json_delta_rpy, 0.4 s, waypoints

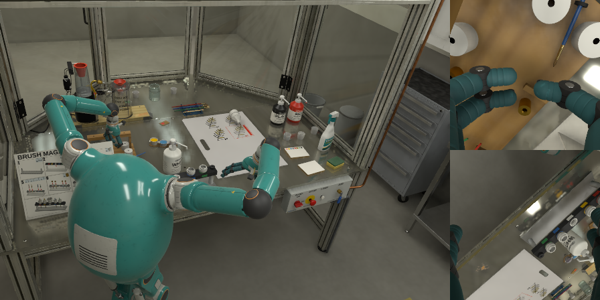R 244 -380 342, 4 41 -91, -20 90 39, 126, tips 0 -75 146, 12 74 147, -12 74 147. L 477 395 106, 7 6 -100, -29 -95 -8, 15, tips 0 17 129, 12 -15 130, -12 -15 130. Base. Camera -910 -639 1334, 78 23 -58, 35 -93 11

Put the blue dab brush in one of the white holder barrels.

{"right": {"position": {"x": -0.6, "y": -0.1, "z": 0.1}, "thumb": {"thumb_x": 0.0, "thumb_y": 0.1, "thumb_z": 0.0}, "index": {"index_x": 0.0, "index_y": -0.1, "index_z": 0.0}, "middle": {"middle_x": 0.0, "middle_y": -0.1, "middle_z": 0.0}}, "left": {"position": {"x": -0.4, "y": 0.3, "z": 0.6}, "rotation": {"roll": 0.1, "pitch": -0.1, "yaw": 0.0}, "thumb": {"thumb_x": 0.0, "thumb_y": -0.1, "thumb_z": 0.1}, "index": {"index_x": 0.0, "index_y": -0.2, "index_z": 0.1}, "middle": {"middle_x": 0.0, "middle_y": -0.3, "middle_z": 0.1}}, "base": {"forward": -7.8, "left": -6.4, "turn_left": -10.8}}
